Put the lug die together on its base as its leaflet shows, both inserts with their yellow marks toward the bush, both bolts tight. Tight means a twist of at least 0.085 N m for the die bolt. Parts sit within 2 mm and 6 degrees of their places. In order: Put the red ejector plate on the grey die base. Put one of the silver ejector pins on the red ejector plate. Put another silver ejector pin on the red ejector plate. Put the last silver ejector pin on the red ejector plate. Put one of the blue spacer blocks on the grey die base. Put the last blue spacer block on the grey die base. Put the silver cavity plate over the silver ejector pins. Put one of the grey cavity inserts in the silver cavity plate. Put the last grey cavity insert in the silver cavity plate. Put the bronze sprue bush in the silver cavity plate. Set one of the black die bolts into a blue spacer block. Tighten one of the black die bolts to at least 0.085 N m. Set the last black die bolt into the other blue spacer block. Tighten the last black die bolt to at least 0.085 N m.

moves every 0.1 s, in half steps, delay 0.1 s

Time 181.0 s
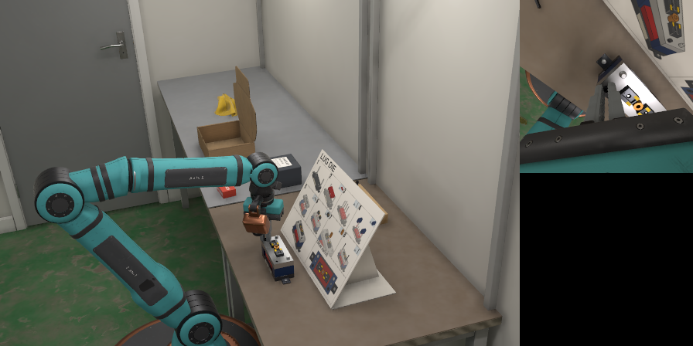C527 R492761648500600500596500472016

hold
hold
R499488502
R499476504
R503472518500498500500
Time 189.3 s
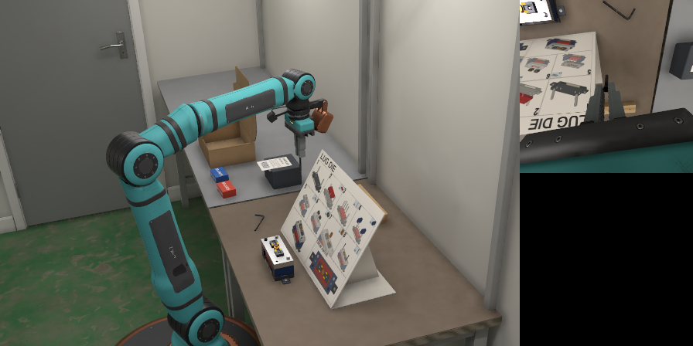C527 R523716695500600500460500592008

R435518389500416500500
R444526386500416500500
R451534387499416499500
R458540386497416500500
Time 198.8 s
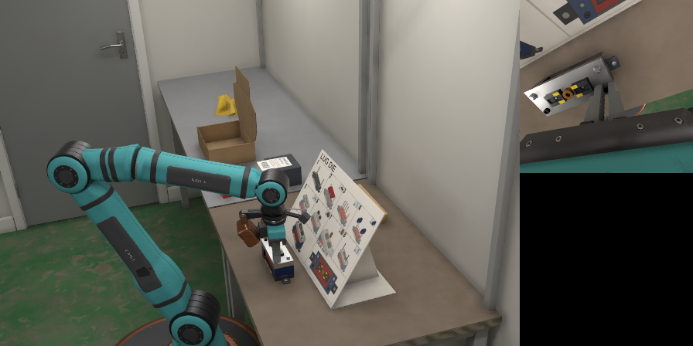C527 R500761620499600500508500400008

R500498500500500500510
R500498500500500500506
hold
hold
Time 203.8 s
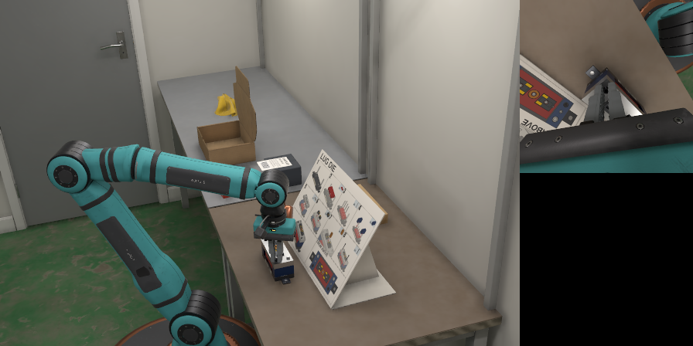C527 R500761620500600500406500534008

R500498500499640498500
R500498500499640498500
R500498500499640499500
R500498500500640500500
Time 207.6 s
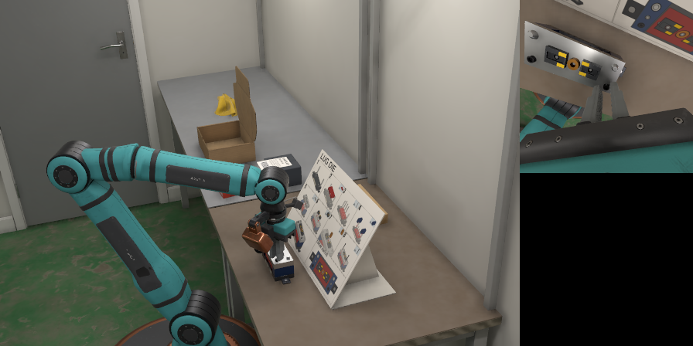C527 R500759620500600500583500445014

R500500500500356500500
R500498500500356498500
R500498500500356498500
R498498500500356498500
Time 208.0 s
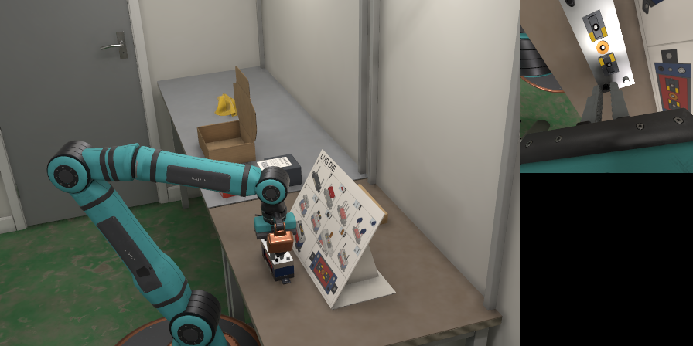C527 R500759620499600500597501524014

R498498499500358500500
R498498499500358500500
R500500500500356500500
R500500500500356500500
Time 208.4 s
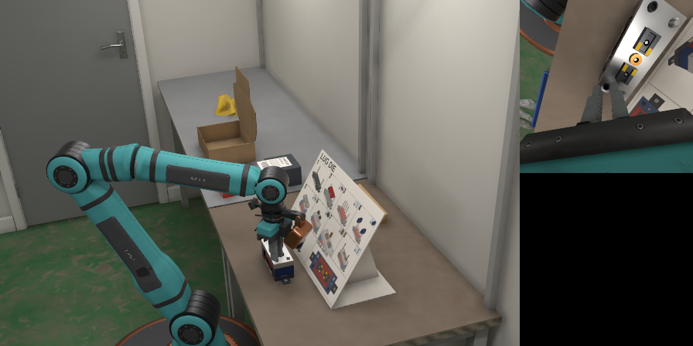C527 R500759620500600500548500588014

R500500500500356500500
R500498500500356500500
R500498500500356500500
R500498500500356500500
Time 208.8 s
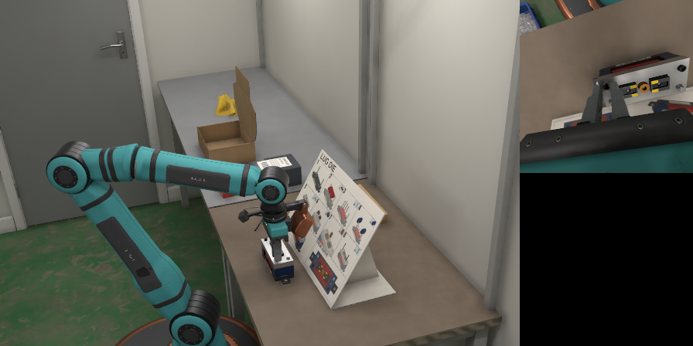C527 R500759620500600499467501595014

R498498499502356501500
R499500499501358501500
R500500500500358500500
R500500500500356500500
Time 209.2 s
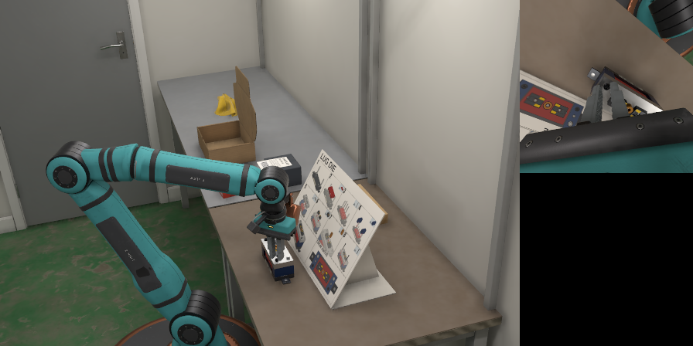C527 R500759620500600500408500540014

R500498500500358500500
R498506500500382500500
R500514500502414500500
R500514500502450501500
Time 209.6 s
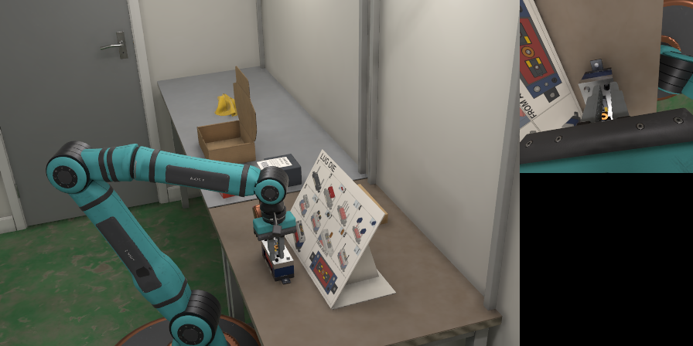C527 R500759620501600500407501462014

R500508500
hold
hold
hold
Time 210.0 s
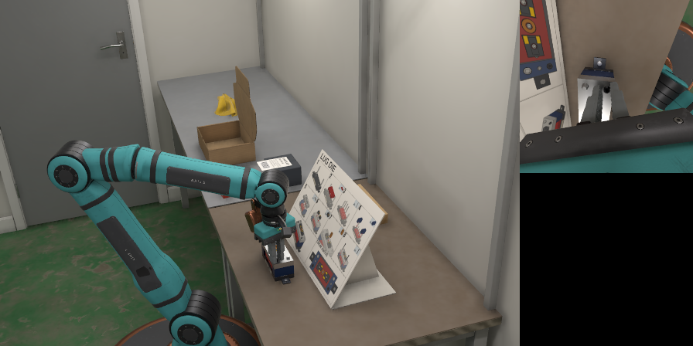C527 R500761620500600501418501443014

R500498500498500499486
hold
hold
R500500500500500500500
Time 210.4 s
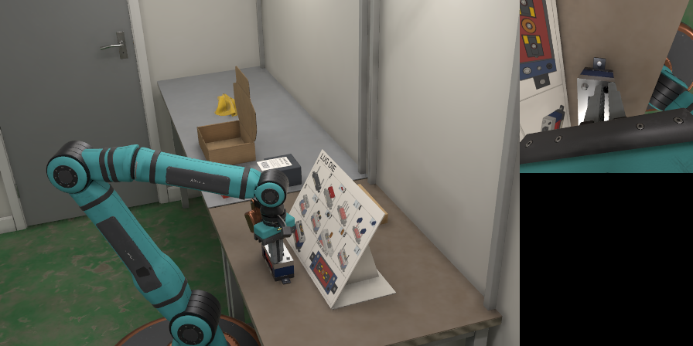C527 R500761620500600500418500443008

R500500500500502500500
R500500500500536500500
R500500500500580500500
R500500500500616500500
R500500500500632500500
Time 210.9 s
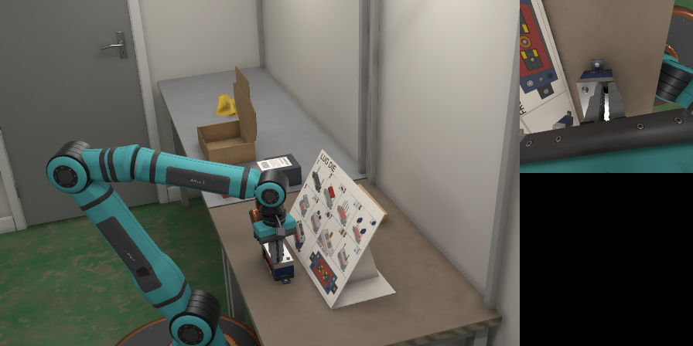C527 R500761620500600500406500466008

R500500500500636500500
R500498500500638500500
R500498500500640500500
R500498500500640500500
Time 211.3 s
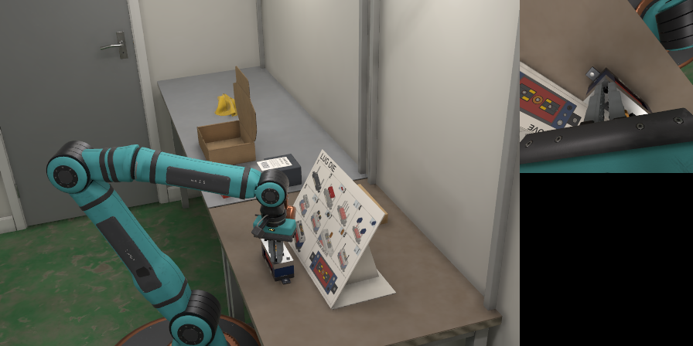C527 R500761620500600500410500543008

R500498500500640500500
R500498500499640499500
R500498500498640499500
R500498500499638497500
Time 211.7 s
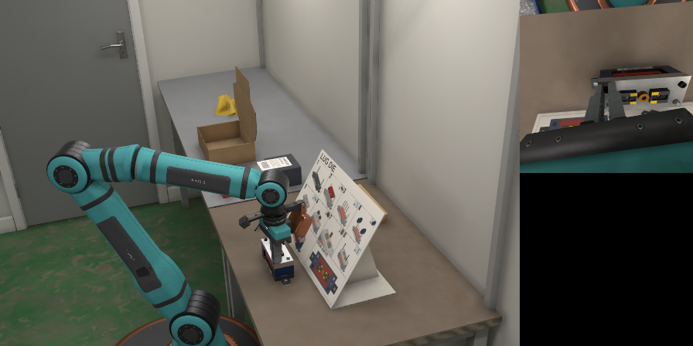C527 R500761620500600500468500595008

R500498500498638498500
R500498500500640500500
R500498500500640500500
R500498500500640500500
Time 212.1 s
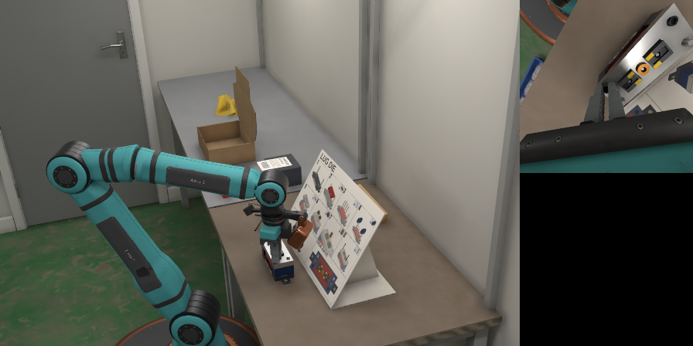C527 R500761620500600500546500589008

R500498500500640500500
R500498500500640500500
R500498500500638500500
R500498500500638500500
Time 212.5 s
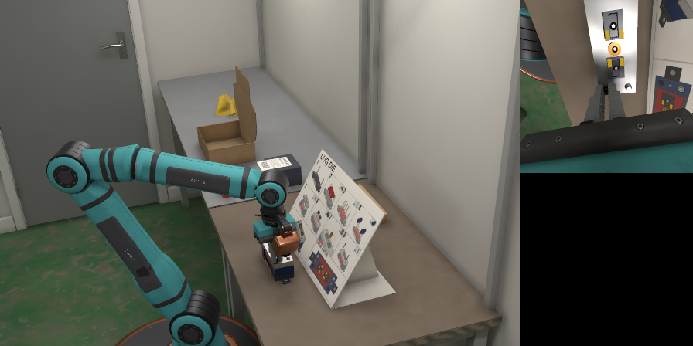C527 R500761620500600500596500528008

R500498500500640500500
R500498500500640500500
R500498500500640500500
R500498500500640500500
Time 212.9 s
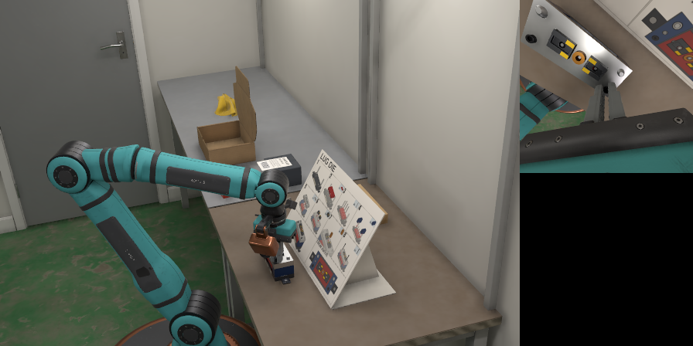C527 R500761620500600500587500450008

R500498500500640500500
R500498500500636500500
R500498500500602500500
R500498500500560500500
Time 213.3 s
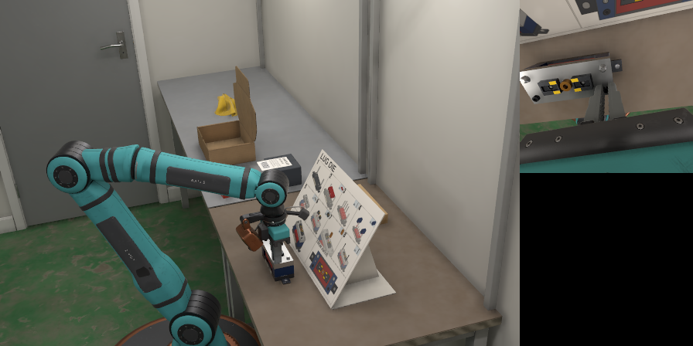C527 R500761620500600500525500403008

hold
hold
hold
hold
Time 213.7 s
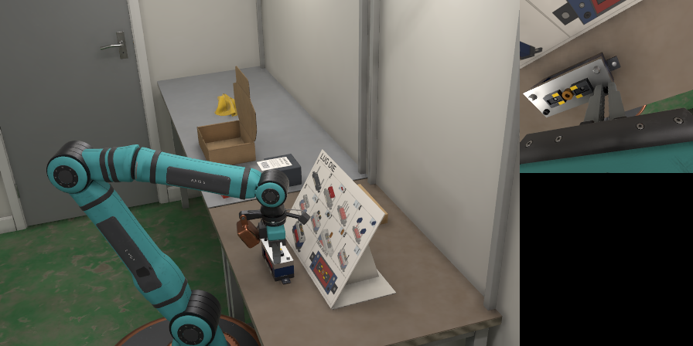C527 R500761620500600500508500400008

R500498500500500500510
R500498500500500500506
hold
hold
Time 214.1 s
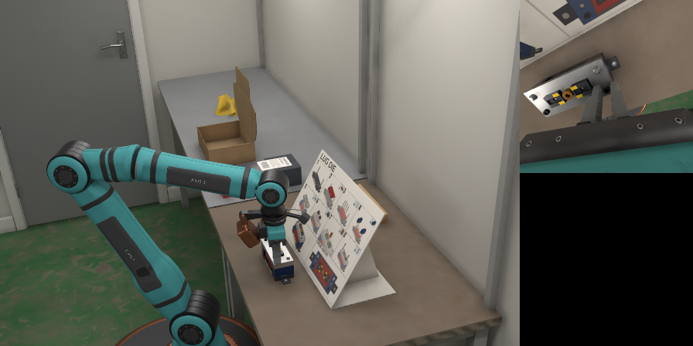C527 R500761620500600500508500400014

R500496500500494500500
R500488500500480500500
R500482500500456500500
R498484500500418500500
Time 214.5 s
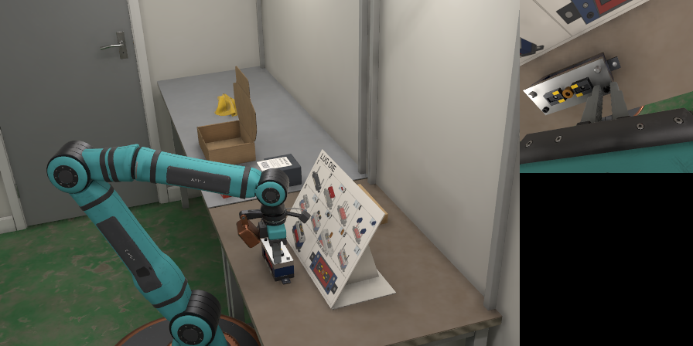C527 R500760620500600500514500401014

R498492500500386500500
R498498499500366500500
R500498500500360500500
R500498500500358500500
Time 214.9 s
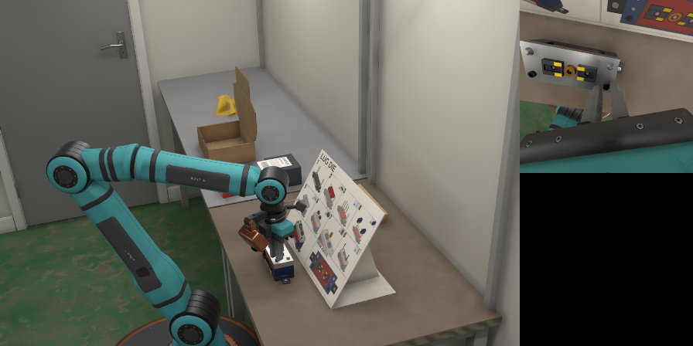C527 R500759620500600500570500429014

R500498500500356500500
R500500500500356500500
R500500500500356500500
R500500500500356500500
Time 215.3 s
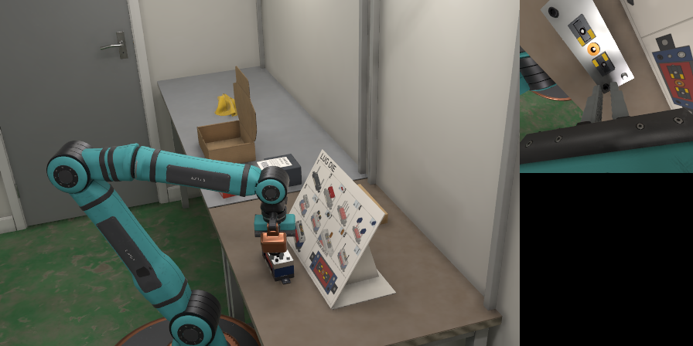C527 R500759620500600500600500504014

R498498500500356500500
R498498499500356500500
R498498499501358498500
R500498500501358499500
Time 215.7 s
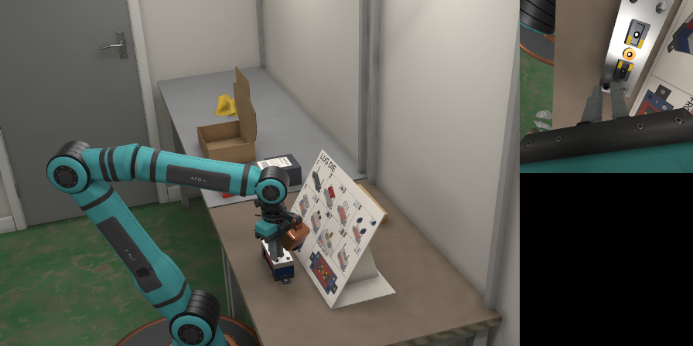C527 R500759620499600500565501576014

R500500500502356499500
R500500500500356500500
R500500500500356500500
R500498500500356500500
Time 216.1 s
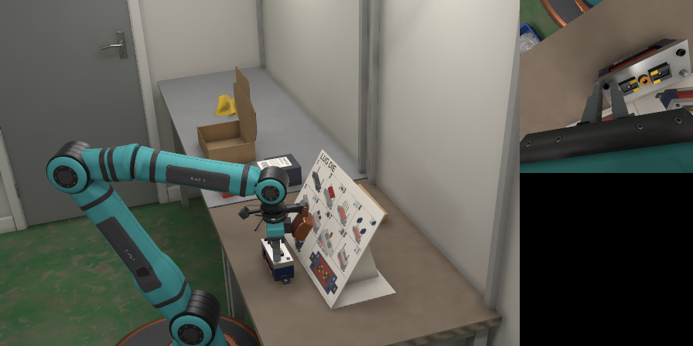C527 R500759620500600500488500599014

R500498500500356500500
R498498499500356500500
R498498499500358500500
R500498500500358500500
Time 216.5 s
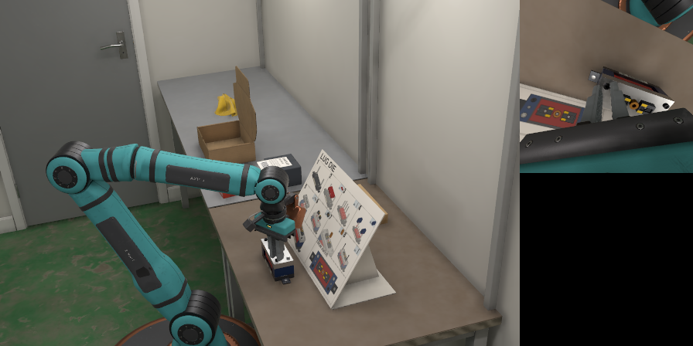C527 R500759620500600500425501566014

R500500500500356500500
R500500500501356502500
R498502500500368502500
R500510500500398500500
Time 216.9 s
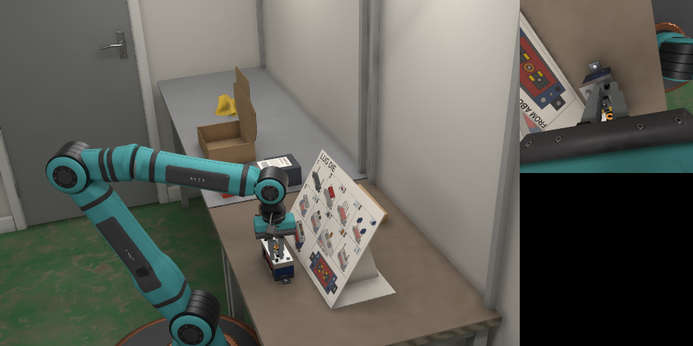C527 R500759620500600500402500479014

R500514500500432500500
R500512500500464500500
hold
hold
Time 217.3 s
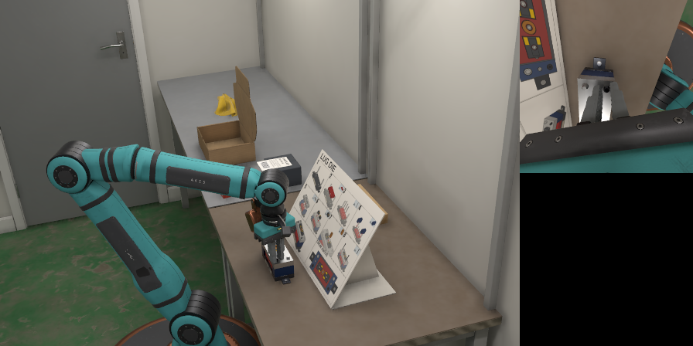C527 R500761620500600500417500444014

hold
hold
R500498500500500500486
hold
hold
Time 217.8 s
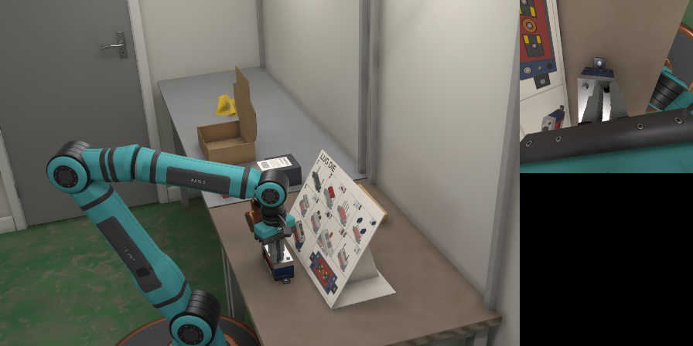C527 R500761620500600500418500443009

R500500500
R500500500500516500500
R500500500500558500500
R500500500500600500500
R500500500500626500500
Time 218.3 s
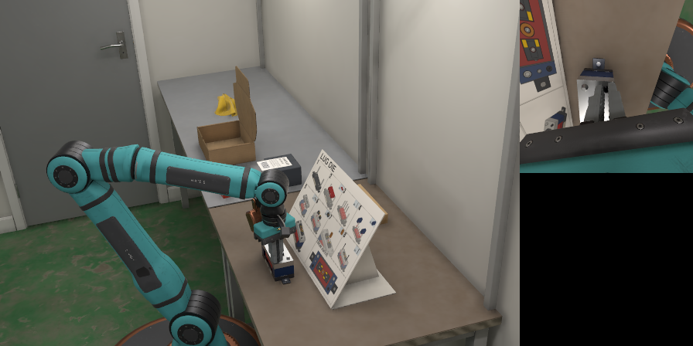C527 R500761620500600500413500451008

R500500500500636500500
R500498500500638498500
R500498500500638498500
R500498500500640498500
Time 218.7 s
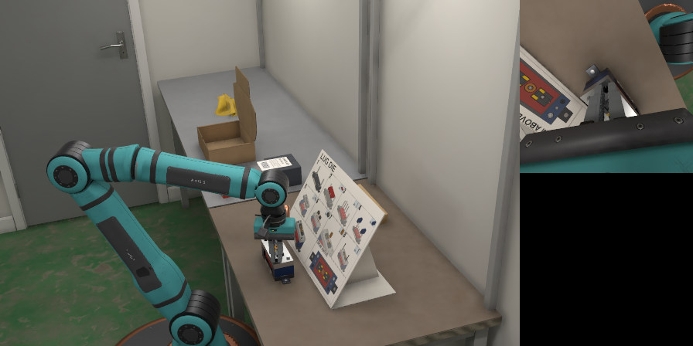C527 R500761620500600500403500524008

R500498500499640498500
R500498500499640498500
R500498500499638499500
R500498500500638500500
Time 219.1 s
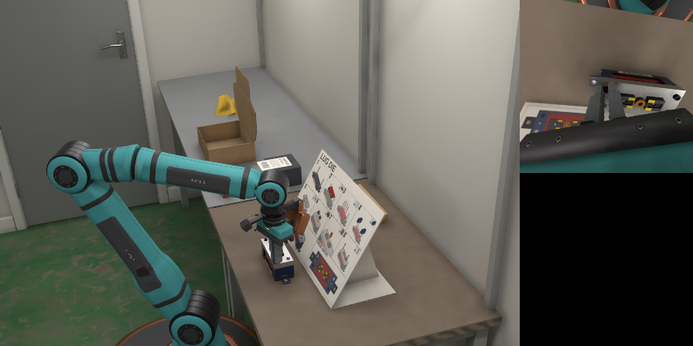C527 R500761620500600500450500587008

R500498500500640500500
R500498500500640500500
R500498500500640500500
R500498500500640500500
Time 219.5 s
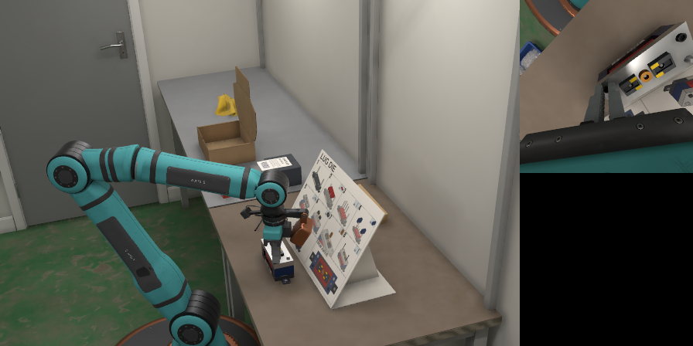C527 R500761620500600500528500596008

R500498500500640500500
R500498500500640500500
R500498500500638500500
R500498500498638499500
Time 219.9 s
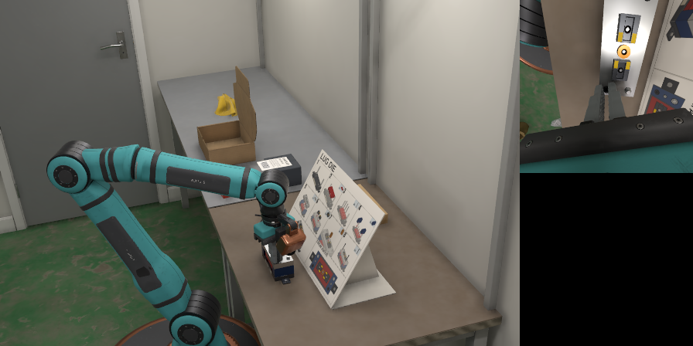C527 R500761620500600500589500546008

R500498500498640499500
R500498500500640500500
R500498500500640502500
R500498500501640502500
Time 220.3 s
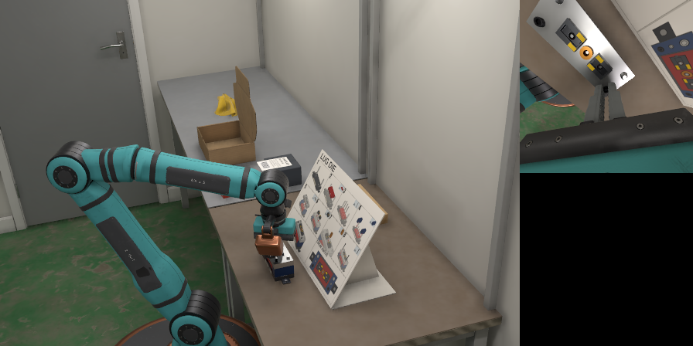C527 R500761620500600500595500468008

R500498500501640502500
R500498500500640500500
R500498500500622500500
R500498500500580500500
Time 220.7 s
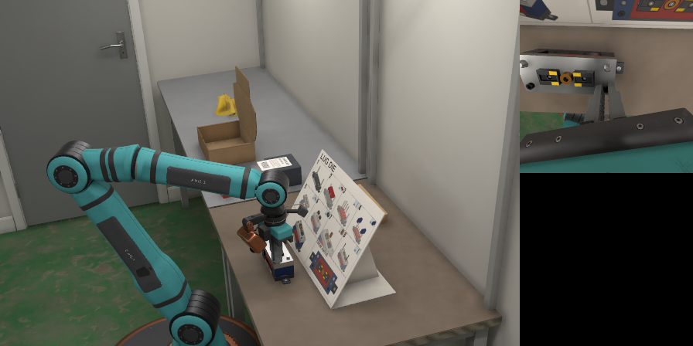C527 R500761620500600500543500410008

R500498500500540500500
hold
hold
hold
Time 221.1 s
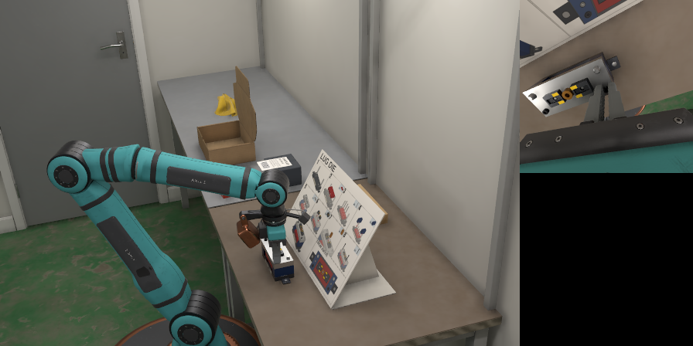C527 R500761620500600500509500400008

R500498500500500500510
R500498500500500500506
hold
R500492500500488500500
